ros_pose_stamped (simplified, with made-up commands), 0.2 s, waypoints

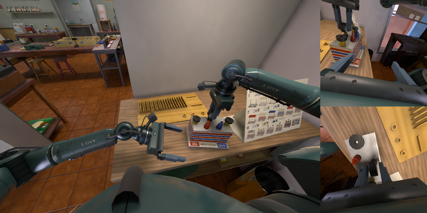R 399 -330 151, 0 1 -100, 96 -29 0, 30. L 299 -137 134, -26 -92 -29, -96 28 0, 110. Base. Camera 111 -18 510, 73 -16 -67, -21 -98 0
right_pose: {position: {x: 0.3992, y: -0.3305, z: 0.1509}, orientation: {x: -0.802, y: -0.598, z: -0.004, w: 0.003}}
right_gripper: {position: 0.0302}
left_pose: {position: {x: 0.2995, y: -0.1370, z: 0.1338}, orientation: {x: 0.484, y: -0.641, z: 0.358, w: 0.477}}
left_gripper: {position: 0.1098}
base: {forward: 0.0000, left: 0.0000, turn_left: 0.000}

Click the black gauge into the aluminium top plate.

right_pose: {position: {x: 0.3983, y: -0.3303, z: 0.1518}, orientation: {x: -0.802, y: -0.598, z: -0.003, w: 0.005}}
left_pose: {position: {x: 0.2995, y: -0.1371, z: 0.1333}, orientation: {x: 0.484, y: -0.641, z: 0.358, w: 0.477}}
base: {forward: 0.0000, left: -0.0001, turn_left: 0.000}
